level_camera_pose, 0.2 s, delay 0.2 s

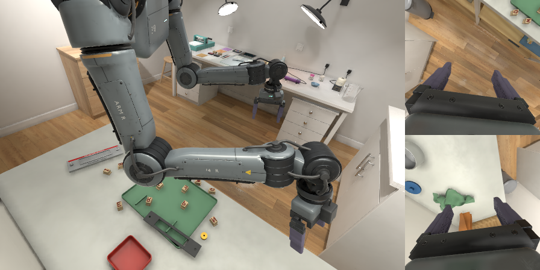R 310 469 228, 24 94 -23, 79 -5 61, 94. L 328 462 731, 7 99 -12, -96 10 28, 94. Base. Camera 1580, 6 63 78, 100 -10 0
R577617307524594477579495561094 L582616433507599488404510528094 B500500500

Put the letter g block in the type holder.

R585616315538585463515534593094
